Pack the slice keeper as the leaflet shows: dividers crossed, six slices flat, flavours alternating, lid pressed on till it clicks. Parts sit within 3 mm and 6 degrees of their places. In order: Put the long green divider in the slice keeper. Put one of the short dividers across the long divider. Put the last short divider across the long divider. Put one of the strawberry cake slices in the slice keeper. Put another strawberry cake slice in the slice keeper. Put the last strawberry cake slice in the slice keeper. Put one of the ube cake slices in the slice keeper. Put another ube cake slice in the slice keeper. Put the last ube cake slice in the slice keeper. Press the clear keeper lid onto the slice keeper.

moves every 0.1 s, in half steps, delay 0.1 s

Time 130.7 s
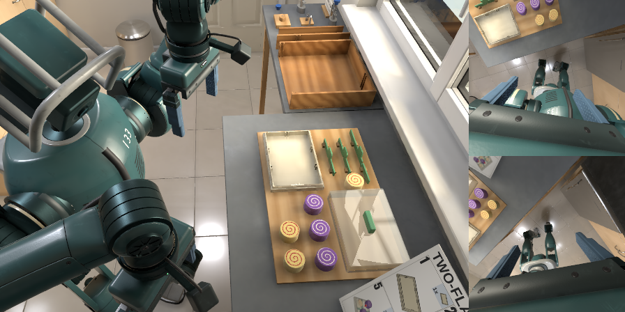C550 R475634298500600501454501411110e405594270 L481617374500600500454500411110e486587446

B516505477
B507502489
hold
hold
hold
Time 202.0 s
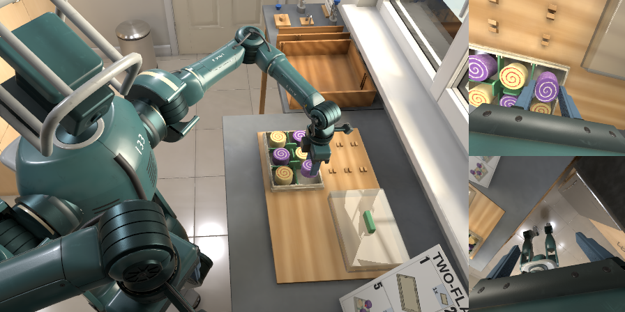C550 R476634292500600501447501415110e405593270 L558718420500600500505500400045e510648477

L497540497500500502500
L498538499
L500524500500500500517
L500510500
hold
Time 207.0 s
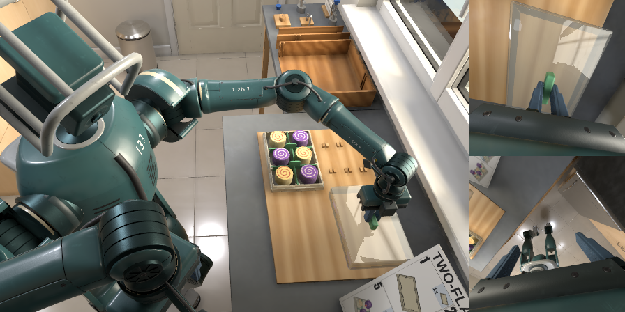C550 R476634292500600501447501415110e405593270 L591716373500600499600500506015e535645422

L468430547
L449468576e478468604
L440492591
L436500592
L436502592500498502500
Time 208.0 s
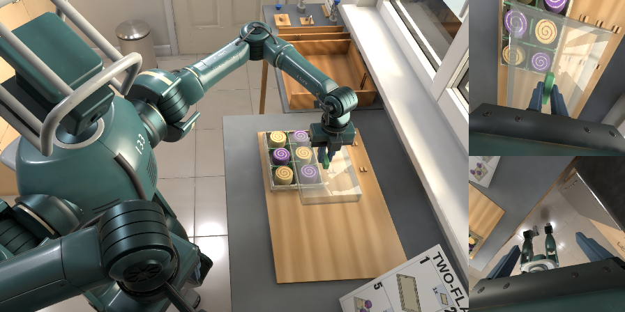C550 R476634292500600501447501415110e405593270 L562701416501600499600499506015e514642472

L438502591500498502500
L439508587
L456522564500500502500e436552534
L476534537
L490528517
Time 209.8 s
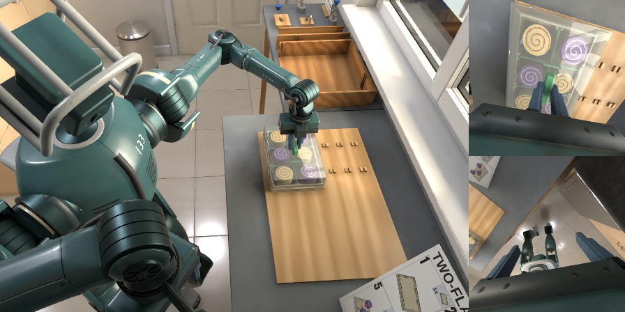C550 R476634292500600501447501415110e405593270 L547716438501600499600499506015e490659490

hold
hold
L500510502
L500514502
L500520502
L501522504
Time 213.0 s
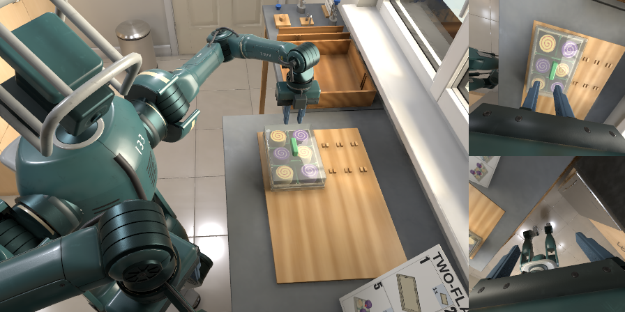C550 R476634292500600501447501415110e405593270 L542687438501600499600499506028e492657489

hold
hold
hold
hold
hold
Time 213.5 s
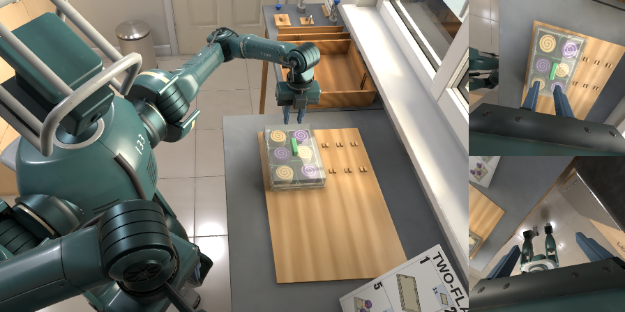C550 R476634292500600501447501415110e405593270 L542687438500600499600500506028e492657489

hold
hold
hold
hold
hold
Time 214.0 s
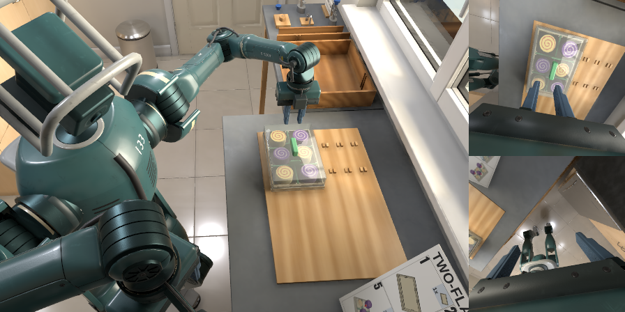C550 R476634292500600501447501415110e405593270 L542687438500600499600500506028e492657489

done
